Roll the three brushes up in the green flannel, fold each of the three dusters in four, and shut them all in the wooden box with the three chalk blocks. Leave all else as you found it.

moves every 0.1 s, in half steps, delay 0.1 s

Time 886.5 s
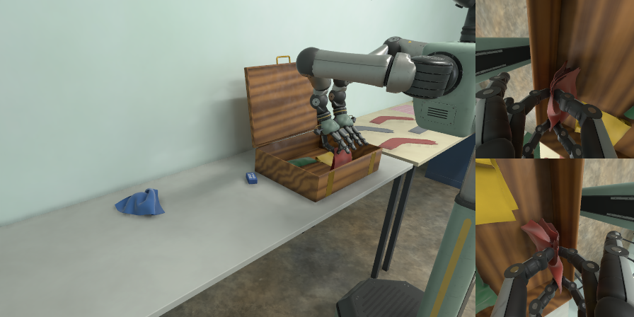C525 R626636587519590461558457431001t500491643i523587642m500509647r477587641e677531626 L609635572536590474443543570000t500505643i523422645m500488646r477423646e563537527

hold
hold
hold
hold
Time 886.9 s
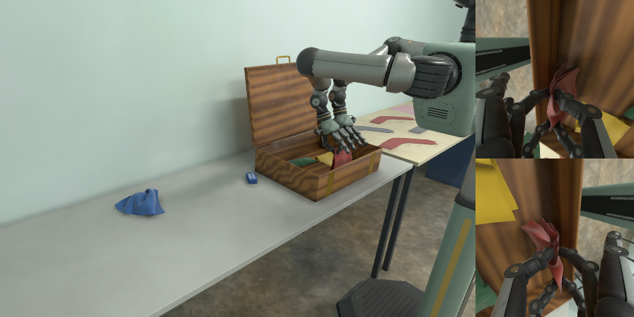C525 R626636587519590461558457431001t500491643i523587642m500509647r477587641e677531626 L609635572536590474443543570000t500505643i523422645m500488646r477423646e563537527

hold
hold
hold
hold
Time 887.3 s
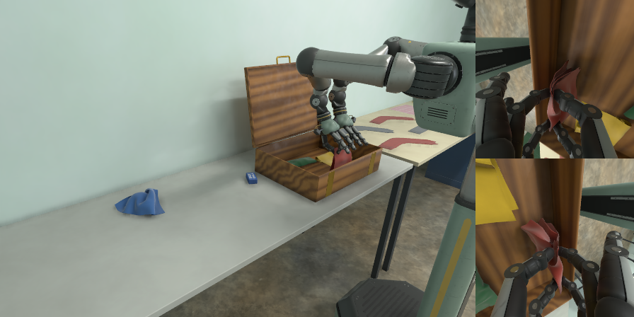C525 R626636587519590461558457431001t500491643i523587642m500509647r477587641e677531626 L609635572536590474443543570000t500505643i523422645m500488646r477423646e563537527

hold
hold
hold
hold
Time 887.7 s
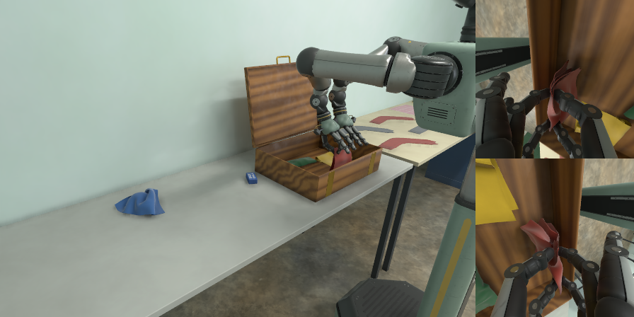C525 R626636587519590461558457431001t500491643i523587642m500509647r477587641e677531626 L609635572536590474443543570000t500505643i523422645m500488646r477423646e563537527

hold
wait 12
R502500498 L502500498
R506510490500500498500 L506510490
R510520484 L510520482
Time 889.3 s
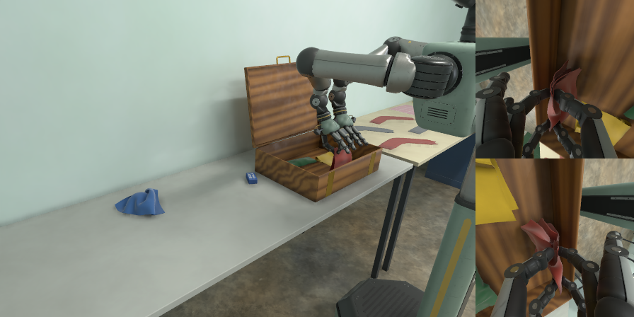C525 R626636587519590461558457431001t500491643i523587642m500509647r477587641e677532626 L609636572536590474443543570000t500505643i523422645m500488646r477423646e563537527

R510524482e494514496 L508524482e500510502
R508522486e494514498 L504522488
R500520498e490512496 L498518498500502502500
R490516510502500502500 L490516510502500502500
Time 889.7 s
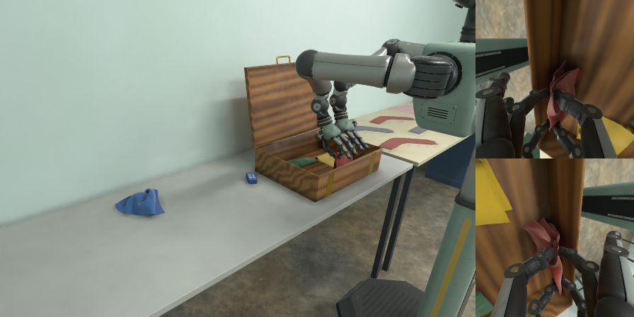C525 R627641583520590461558457431001t500491643i523587642m500509647r477587641e676534625 L610640569536590474443543570000t500505643i523422645m500488646r477423646e563539527

R482512520502500504500 L482514522504500504500
R476510528504500504500 L478510528
R476512530 L476510528504500504500
R478512530504500502500 L476512528
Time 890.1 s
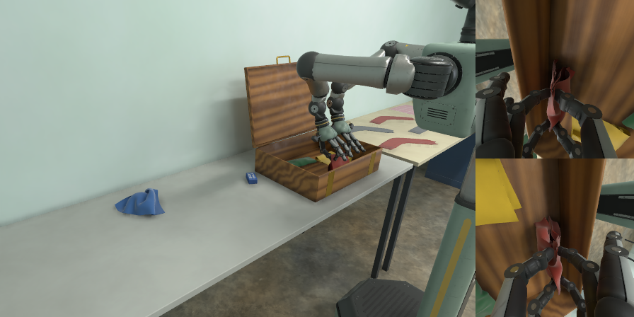C525 R623644588518591462559459430001t500491643i523587642m500509647r477587641e674536624 L606644574534591475442541571000t500505643i523422645m500488646r477423646e565540529

R476514528506500504500 L478514528504500504500
R476516528506502506500 L478516528506500506500
R478518526506502506500 L478518526508500506500
R480520526506500506500 L480520526508500506500
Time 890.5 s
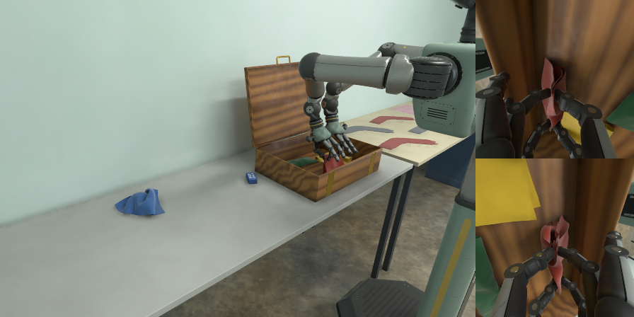C525 R617648595515593465559463428001t500491643i523587642m500509647r477587641e670538621 L600648581531593479441536572000t500505643i523422645m500488646r477423646e568542533

R478522524508498506500 L480520526506500506500
R480522524508500506500 L480520524506500506500
R480520524508500506500 L480522524508500506500
R482518524506500506500 L480520524508500506500
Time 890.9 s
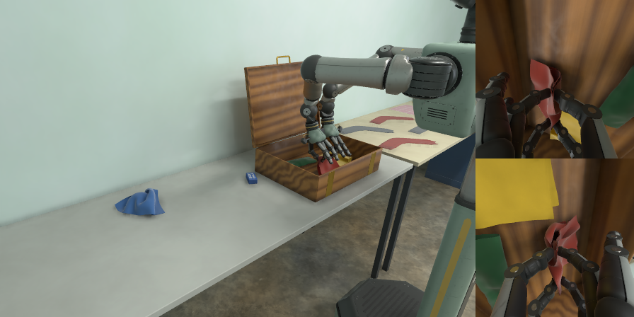C525 R612653601512595470561469427001t500490643i523587642m500509647r477587641e667541618 L595652587527595483440530574000t500505643i523422645m500488646r477423646e570544536

R482518522506500506500 L482518522508500506500
R482518522506500508500 L484516520506500506500
R482516520508500508500e496522492 L484516520506500506500
R484514520508502506500e492526492 L484514520508500506500
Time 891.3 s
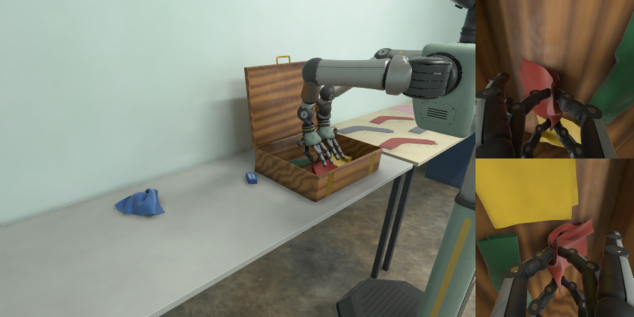C525 R608657606508596474562474426001t500490643i523587642m500509647r477587641e666543617 L591656592524596487439525575000t500505643i523422645m500488646r477423646e571546537

R486516520506500504500e486524486 L484516520508500506500
R484514518506500506500 L486514518506500506500
R490508510 L490508512
hold
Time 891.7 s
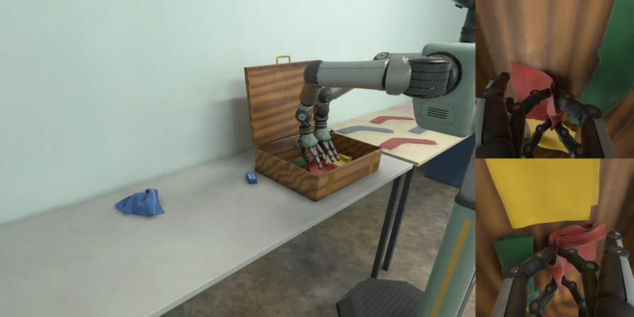C525 R604661611504598479563481425001t500490643i523587642m500509647r477587641e665548616 L587660597520598492438519576000t500506643i523422645m500489646r477423646e574548539

hold
hold
hold
L502498498
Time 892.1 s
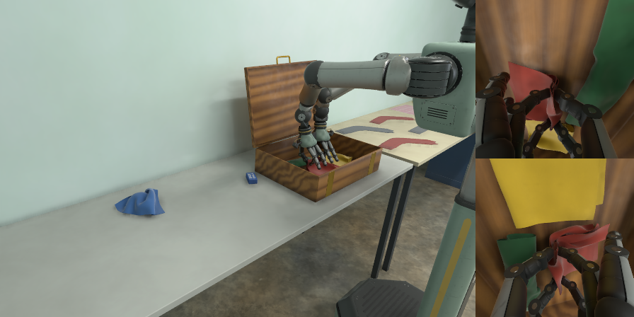C525 R604661611504598479563481424001t500490643i523587642m500509647r477587641e665548616 L587660597519598492438518576000t500506643i523422645m500489646r477423646e574548539

R504498498
L504498496
hold
L502496498
hold
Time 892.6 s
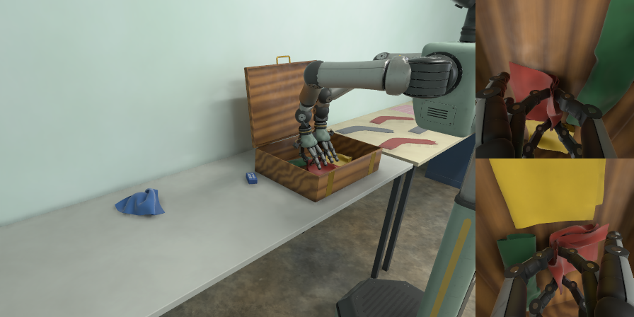C525 R604661611504598479563481424001t500490643i523587642m500509647r477587641e665547616 L587660597519598492438518576000t500506643i523422645m500489646r477423646e573548539

Rt500520489i500503498m500465477 Lm500533480r500499499
R502496500t500515493i500504497m500472484r500503498 L500498500t500486493i500493497m500527486r500493496
R500496502t500504498i500507495m500489494r500510492 L498498500502500500500t500499499i500486492m500512496r500483490
R498496502502500502500t500494501i500512491m500504499r500510492 L498498500t500510502i500478485m500498501r500482489
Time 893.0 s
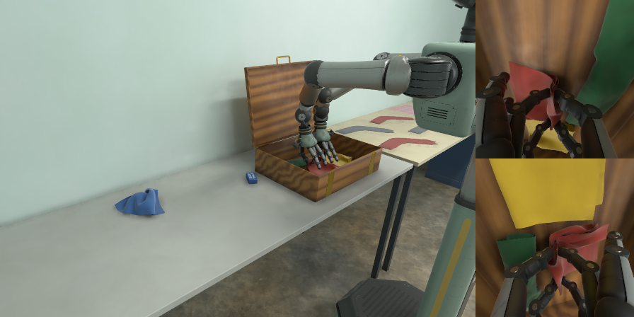C525 R604661611504598479563481424001t500490643i523587641m500509647r477589640e665547616 L587660597519598493438518576000t500506643i523419644m500488646r477419644e573548539

R498496502t500496502m500503500r500509493 L498496502t500508502m500499501
R498494504t500493501m500506500r500509493 L498494504502498502500t500511501i500488491m500495500r500490492
R498492506502500502500t500495502 L496494504t500505501m500498500r500493494
R496490506504500504500t500494500i500504497m500506500 L494490506504500502500t500505500i500497498m500496500
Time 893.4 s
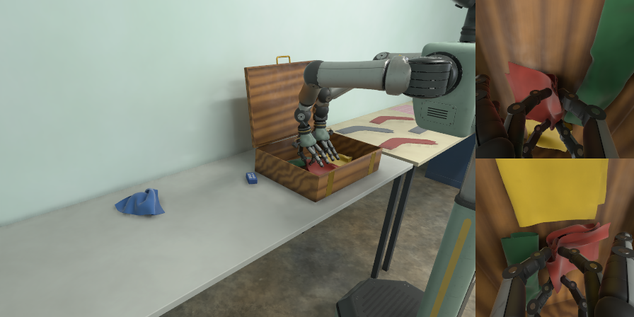C525 R603660612503598480563482424009t500486645i523596635m500513646r477599632e665547616 L586660598519598494437517576009t500514645i523400631m500487647r477404634e573548539

R494488508506500504500t500498500i500504497m500502500 L494488508506500504500t500501500m500498500r500497498
R492484508506500504500t500496499i500504496m500504500 L494484508506500506500t500504500m500495500
R492482510506500506500t500499500i500503497m500501500 L492482508506500506500t500501500m500498500
R494478510506500506500t500495500i500504497m500504500 L492480510506500506500t500505500m500496500
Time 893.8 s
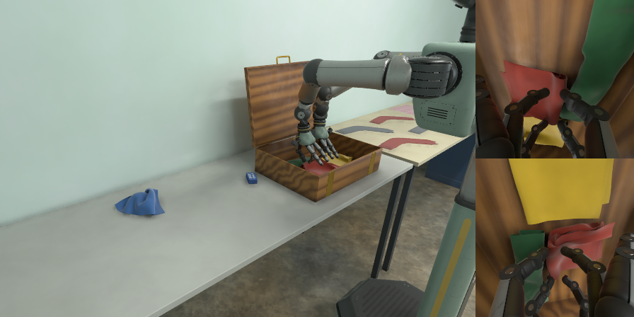C525 R601657614500599484563488424020t500481645i523599632m500518646r477603629e666544617 L584657600516599498437512577018t500518645i523397629m500483646r477398629e572546537

R494476510506500506500t500498500m500502500 L494478508506500504500t500502500m500499500
R496472508506500504500t500495500m500505500 L494472506506500504500t500505500m500496500r500499500
R500468506506500504500t500499500i500501499m500501500 L494466502506500504500t500501500m500499500
R506460500506500504500t500496500m500504500 L498458496504500506500t500504500m500496500
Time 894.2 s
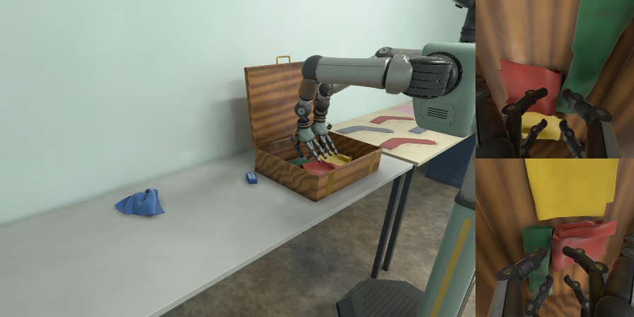C525 R600653617497599488564493423025t500478645i523602629m500521646r477603629e667541618 L582653602513599502436507577023t500521645i523397629m500481647r477398629e570543536

R512452498504500504500t500498500m500501500 L500452488504500506500t500501500m500499500
R522444494504500502500t500495500m500505500 L504446480502500504500t500505500m500495500e484460480
R530442490504500498500t500498500m500501500 L506442472498500502500t500501500m500499500e486456480
R538440479t500496500m500504500 L505440464496500504500t500504500m500496500
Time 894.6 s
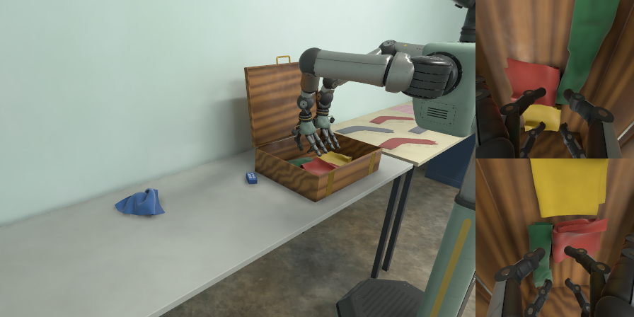C525 R603642616494600492564498423033t500474645i523602629m500525647r477603629e673531623 L582642599509599505436502577030t500525645i523397629m500477647r477399630e566533530

R546444473502502496500t500499500m500501500 L505444456496502504500t500501500m500499500
R552448469504510494500t500495500m500505500 L505448454496510504500t500505500m500496500
R555454463504518494500t500499500m500501500 L503454454496518504500t500501500m500499500
R557460457502522494500t500496500m500504500e528472510 L501460452496522504500t500504500m500496500
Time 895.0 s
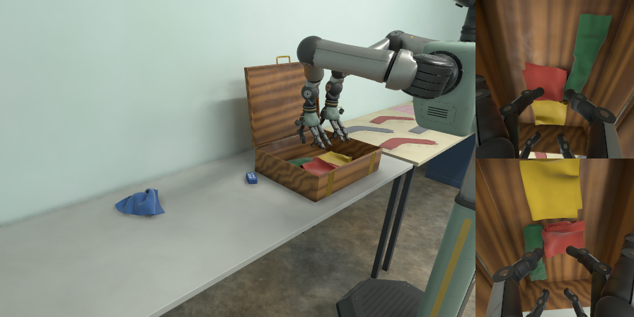C525 R611632612497600495561498421037t500472645i523602629m500527647r477603629e679524626 L582631592507600502439502579034t500527645i523397629m500475647r477399630e563526525

R561466455502524494500t500499500m500501500e526474508 L499464452496524506500t500501500m500499500
R561468453502522494500t500495500m500504500 L499468452496524506500t500504500m500496500
R557470457502520494500t500493500m500507500 L499470456496522504500t500507500m500493500
R536482473502514496500t500492500m500507500 L500482472t500509500m500491500
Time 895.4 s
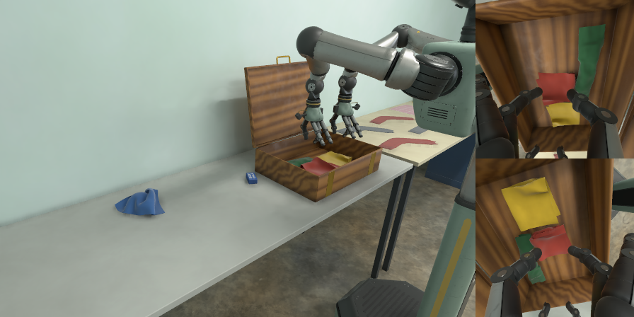C525 R623624602499600497547498412043t500469645i523602629m500530647r477603629e686518628 L582624581503600499453502588040t500529645i523397629m500472647r477399630e561519518

R512494490 L500492490498504502500
Rm500503500
L502500502500500500500
R502498500
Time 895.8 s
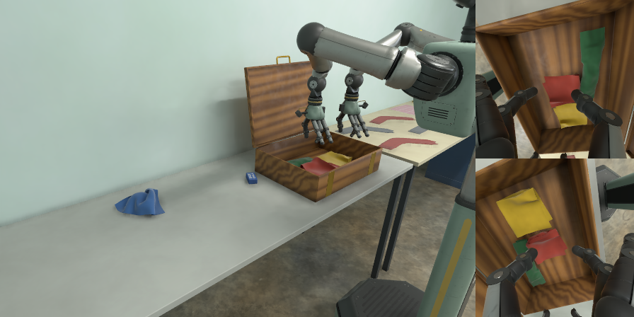C525 R628622599501600498542498409057t500462645i523602629m500536647r477603629e687517629 L582621578501600498458503591056t500537645i523397629m500464647r477399630e560517517

hold
hold
L504498498
hold
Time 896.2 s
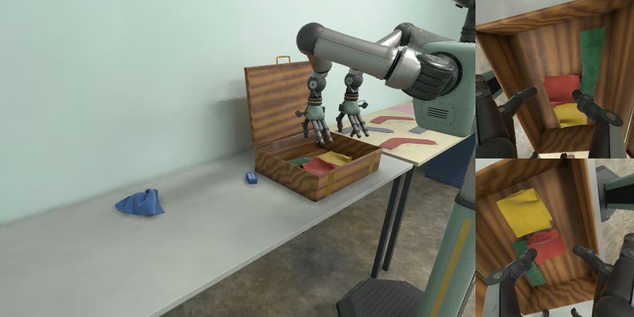C525 R628622599501600498542498409058t500461645i523602629m500537647r477603629e687517629 L582621578501600498458502591057t500538645i523397629m500463647r477399630e560517517

L502498500
hold
hold
B500501500
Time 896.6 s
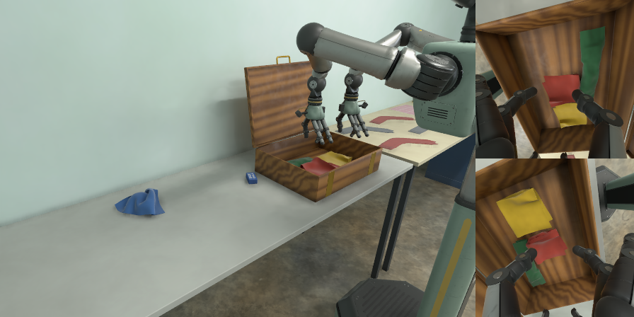C525 R628622599501600498542498409058t500461645i523602629m500537647r477603629e687517629 L582621578501600498458503591057t500538645i523397629m500463647r477399630e560517517

B501505500
B502510500
B503517500
B504523500
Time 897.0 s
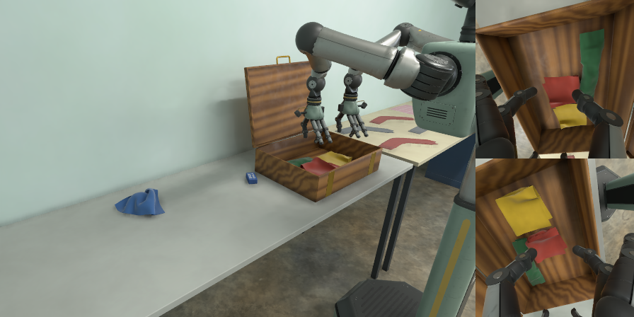C525 R626622598501600498542498409058t500461645i523602629m500537647r477603629e685517627 L580621577501600498458503591057t500538645i523397629m500463647r477399630e558517516

B505528499
B506533499
B507538499
B508543499
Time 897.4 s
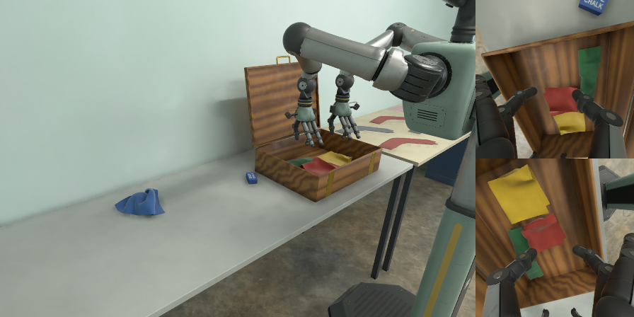C525 R614622591501600498541497409058t500461645i523602629m500537647r477603629e675517622 L569621570501600498458503591057t500538645i523397629m500463647r477399630e548517510

B509547500
B509552500
B510556499
B511559499
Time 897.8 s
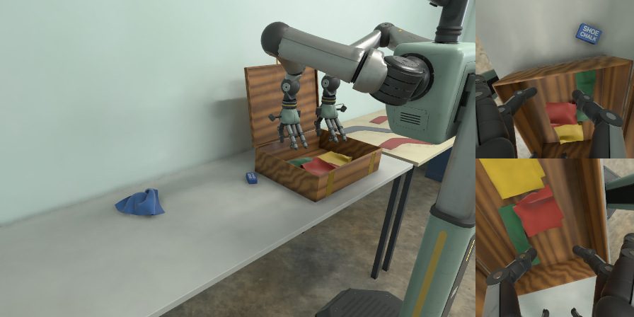C525 R593622579501600498541497409058t500461645i523602629m500537647r477603629e652517608 L547621559501600498458503591057t500538645i523397629m500463647r477399630e525517497

B511562499
B511565499
B512568499
B513570499
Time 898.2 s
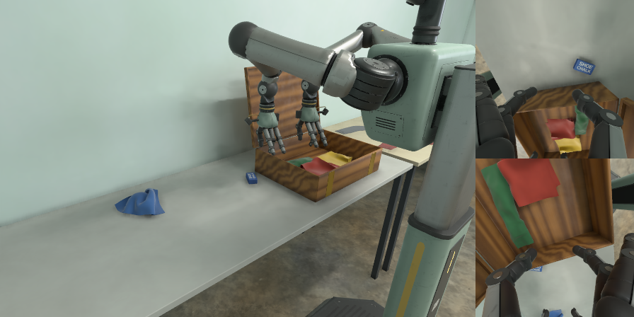C525 R568622565501600498541498409058t500461645i523602629m500537647r477603629e628517594 L523621545501600498459503591057t500538645i523397629m500463647r477399630e500517483

B513572499
B513571499
B513573499
B513573499
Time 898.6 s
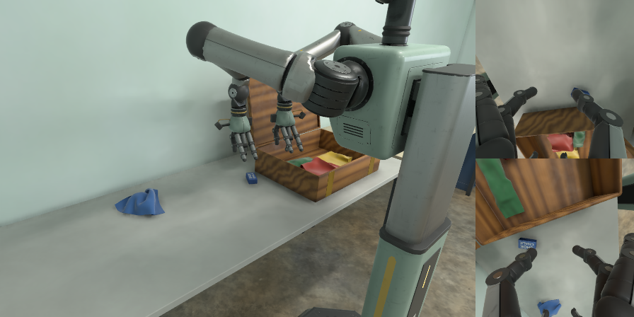C525 R544622552501600498541498409058t500461645i523602629m500537647r477603629e607517583 L498621531501600498459503591057t500538645i523397629m500463647r477399630e479517472

B513573499
B513572499
B513570499
B513568499
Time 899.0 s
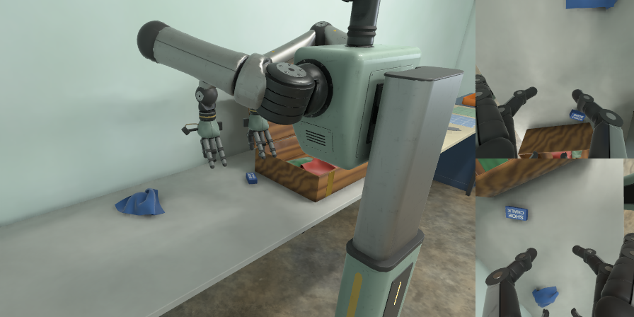C525 R516622536501600498540498409058t500461645i523602629m500537647r477603629e580517567 L471621516501600498459502591057t500538645i523397629m500463647r477399630e451517457

B512565499
B511563499
B511560499
B510557499
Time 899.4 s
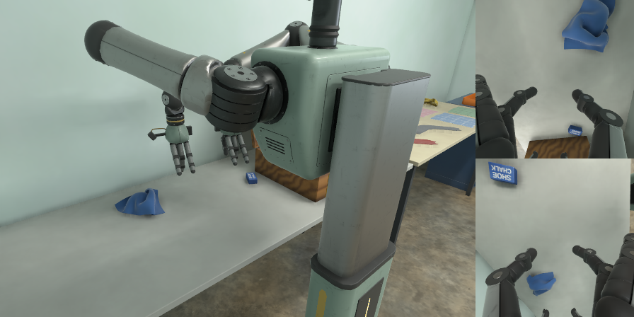C525 R492622523501600498540498408058t500461645i523602629m500537647r477603629e554517553 L446621503501600498460503591057t500538645i523397629m500463647r477399630e426517443

B509553499
B509548499
B508544500
B507539500
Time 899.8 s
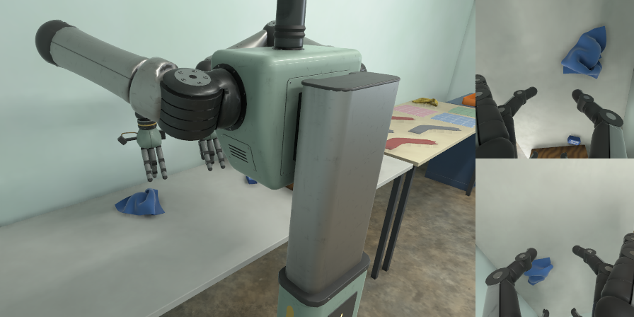C525 R472622512501600498540498408058t500461645i523602629m500537647r477603629e534517542 L426621492501600498460502592057t500538645i523397629m500463647r477399630e405517432

B506534499
B506529499
B505524500
B503518500
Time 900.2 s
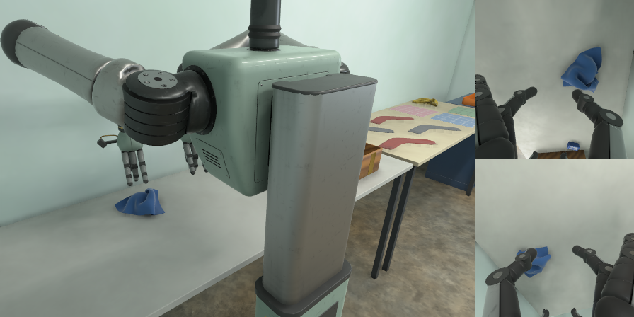C525 R459622505501600498540498408058t500461645i523602629m500537647r477603629e521517534 L413621485501600498460502592057t500538645i523397629m500463647r477399630e392517425

B502512500
B501506500
hold
hold
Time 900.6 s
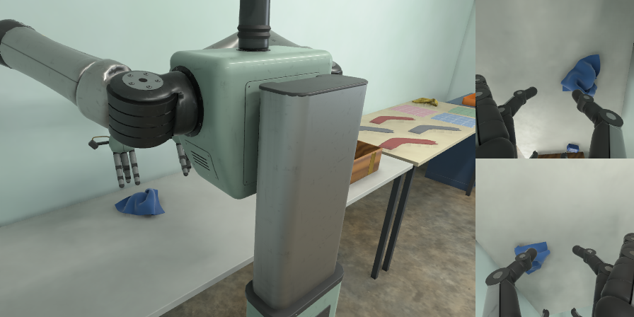C525 R455622503501600498540498408058t500461645i523602629m500537647r477603629e516517532 L409621483501600498460502592057t500538645i523397629m500463647r477399630e386517422

hold
hold
hold
R484516502500498500500t500501500m500499500 L492506504500514500500
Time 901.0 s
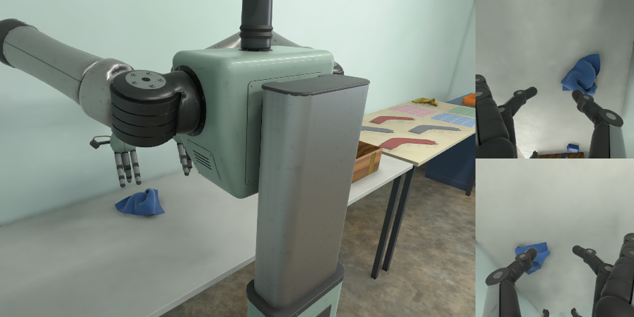C525 R456622503501600498540498408058t500461645i523602629m500537647r477603629e516517532 L410621483501600498460503592057t500538645i523397629m500463647r477399630e387517422

R470532508500496500500 L484514510500528500500m500501500
R464540511500496500500t500504499i500498501m500494499r500499501 L480518514500532500500
R464540511500496500500t500502500i500500499m500499500r500499500 L478518514500532500500t500499500
R464538509500494502500t500504500i500499500m500495500r500499501 L480516514502532500500
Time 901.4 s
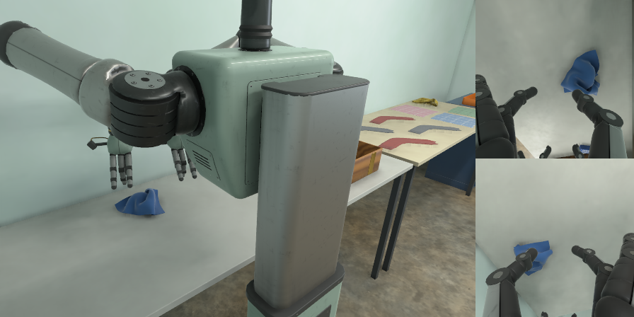C525 R449629505502600498542497409053t500463645i523601630m500534646r477603629e511521530 L406625486501600497478503598057t500538645i523397629m500464647r477399630e387518424

R466536508t500501500i500502499m500501500r500501499 L480516512502532500500m500501500
R466538508502496502500r500503497 L480516510500532500500
R464538509502494500500m500501500r500502498 L482516514500532500500t500499500m500502500
R464538509500496500500r500502498 L480516514502532502500t500496499i500501501m500505499r500500499
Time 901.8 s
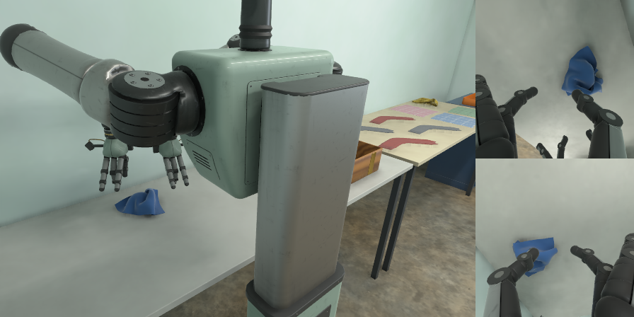C525 R441637507501600498545498411052t500465645i523603629m500534646r477601630e503527527 L401628489501600497502503600055t500537645i523397629m500464647r477399630e388520427

R464538511500496502500r500502498 L480516514502532502500t500498500i500500499m500501500r500499499
R466538510500496502500m500499500r500503497 L480516512500532500500t500496499i500501500m500504499r500499499
R466536510500496502500t500501500r500502498 L482516512500532500500t500499500i500500499m500500501r500497497e502524512
R468536508500496500500t500503500m500496500 L482516512500532500500i500496496r500496496e500534512
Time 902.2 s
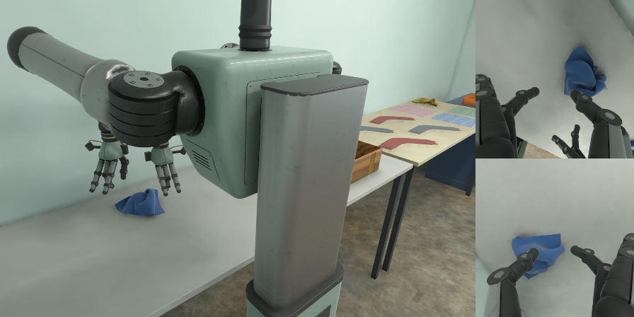C525 R432647510501600497549497413051t500465645i523603629m500533646r477601631e495536521 L396633493500600498530502595049t500534645i523401633m500468646r477400632e390523430

R470536506502496500500t500501500m500499500 L480516512500532500500i500496496m500499500e500532510
R478536506502496502500t500503500m500496500r500502498 L480516514502532500500
R484534504t500500501m500501500r500504497 L480518514502532502500t500499500i500496496m500501499
R490532504t500499500 L482514514500532502500i500496496m500501500e508520516
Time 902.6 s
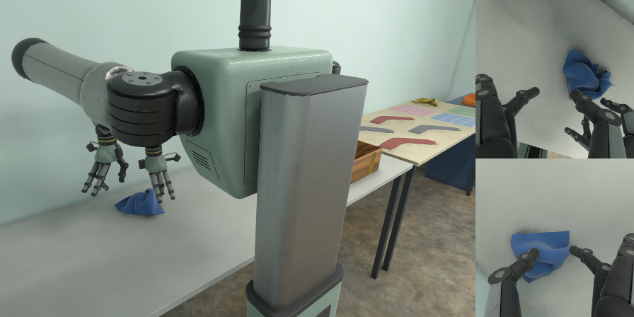C525 R426655512501600498551497414047t500467645i523603629m500531646r477600631e489542516 L391637496499600498552502585049t500534645i523401633m500467646r477400632e391527433

R494532502t500499500r500503497 L482514514500532500500i500496496r500497497e506528514
R498532500r500501499 L480516512500530500500t500497500i500497497m500505500r500498498e508524516
R498530500e492538486 L480516512500532500500t500499500i500496496m500501500r500497497e512522518
R498530500 L482516514502532500500t500497500i500496497m500504500r500497497e512530518
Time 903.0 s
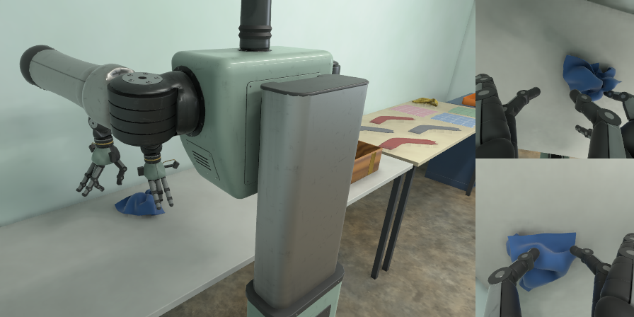C525 R425661512501600498551498414049t500466645i523603629m500532646r477603629e487547513 L386640498499600498569502573046t500533645i523402633m500470646r477401632e391531434

R500530500 L484516512502530500500t500500501m500499500r500496496e510532514
R500516500 L490508506500518502500t500500501
R502504500 Lt500501500i500498498
L502498500
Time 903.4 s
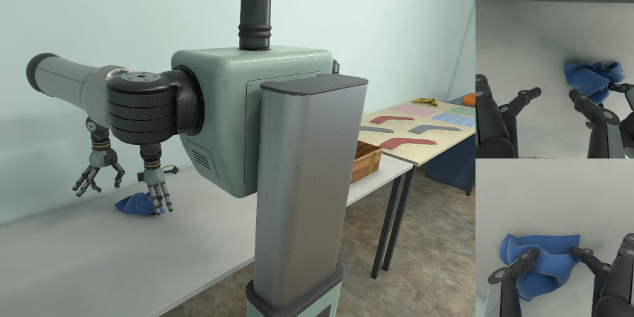C525 R424667512501600498551498414049t500466645i523603629m500532646r477603629e486552511 L383643501498600498580503559045t500533645i523399630m500470646r477401633e393535437

Li500499499
hold
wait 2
R504500500 L504498498
R508502500
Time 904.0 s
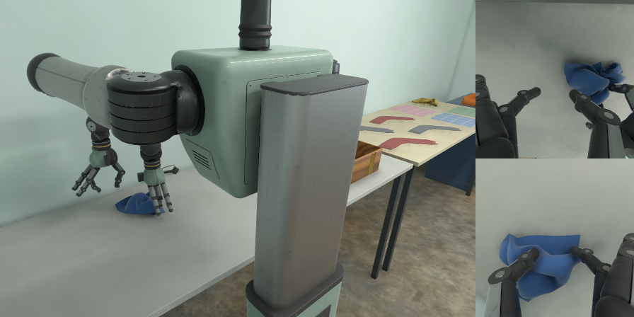C525 R424667513501600498551498414049t500466645i523603629m500532646r477603629e486552511 L383643501498600498580503560046t500533645i523398629m500470646r477401633e393535437

R510504502
R510504502
R508504502
R504504502
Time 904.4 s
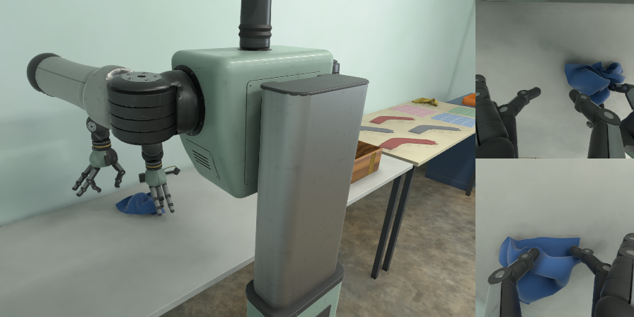C525 R426668513501600498551498414049t500466645i523603629m500532646r477603629e487553512 L383643501498600498580503560046t500533645i523398629m500470646r477401633e393535437

R502504500
R504502498
R504502498
R502504500
